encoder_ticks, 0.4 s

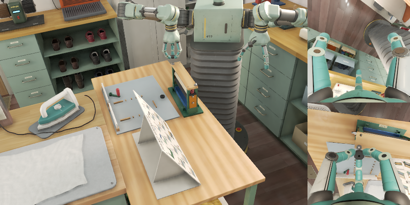R joints 122 53 -98 132 -100 110 -146, 339 -225 1129, 0 0 -100, 99 14 0, 22, tips 0 -18 146, 16 10 146, -17 10 146. L joints 109 47 -82 117 -114 129 -62, 400 210 1154, 0 0 -100, 0 -100 0, 142, tips 0 82 147, 71 -41 147, -71 -41 147. Torso joints 401. Base. Camera 1751 65 1875, -77 -23 -59, -23 97 -9
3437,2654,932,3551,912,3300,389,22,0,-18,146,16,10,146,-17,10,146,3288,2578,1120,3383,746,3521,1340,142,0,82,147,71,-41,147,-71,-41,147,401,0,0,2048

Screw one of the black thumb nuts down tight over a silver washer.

3412,2658,924,3567,892,3280,408,7,0,-10,143,6,4,141,-6,5,142,3288,2578,1120,3383,746,3521,1340,142,0,82,147,71,-41,147,-71,-41,147,401,0,0,2048
